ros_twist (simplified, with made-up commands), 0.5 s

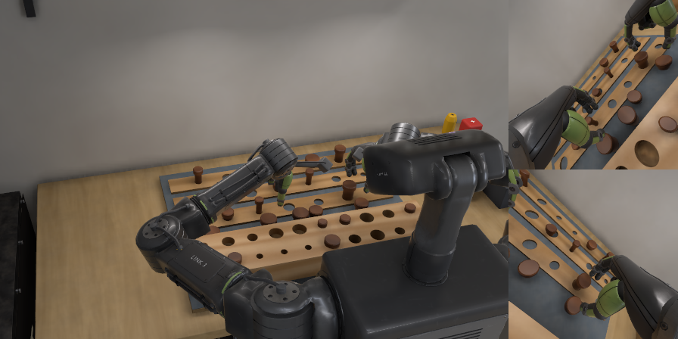R 559 -169 99, 2 0 -100, 99 15 2, 55, tips 15 12 125, 23 82 126, 7 82 125, -10 40 66, -22 39 59. L 529 56 123, 4 0 -100, -94 33 -4, 39, tips 15 -20 124, 24 -74 125, 6 -74 125, -10 -40 66, -22 -39 60. Base. Camera -486 434 1035, 75 -23 -61, -27 -96 3

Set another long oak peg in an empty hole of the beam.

right_twist: {linear: {x: 0.036, y: 0.022, z: -0.022}, angular: {x: 0.00, y: 0.00, z: -0.02}}
right_gripper: {position: 0.055}
right_thumb: {thumb_x: 0.000, thumb_y: 0.000, thumb_z: 0.000}
right_index: {index_x: 0.000, index_y: 0.000, index_z: 0.000}
right_middle: {middle_x: 0.000, middle_y: 0.000, middle_z: 0.000}
right_ring: {ring_x: 0.000, ring_y: 0.000, ring_z: 0.000}
right_little: {little_x: 0.000, little_y: 0.000, little_z: 0.000}
left_twist: {linear: {x: 0.094, y: 0.069, z: -0.069}, angular: {x: 0.00, y: 0.01, z: 0.06}}
left_gripper: {position: 0.039}
left_thumb: {thumb_x: 0.000, thumb_y: 0.000, thumb_z: 0.000}
left_index: {index_x: 0.000, index_y: 0.000, index_z: 0.000}
left_middle: {middle_x: 0.000, middle_y: 0.000, middle_z: 0.000}
left_ring: {ring_x: 0.000, ring_y: 0.000, ring_z: 0.000}
left_little: {little_x: 0.000, little_y: 0.000, little_z: 0.000}
cmd_vel: {linear: {x: 0.000, y: 0.000}, angular: {z: 0.000}}
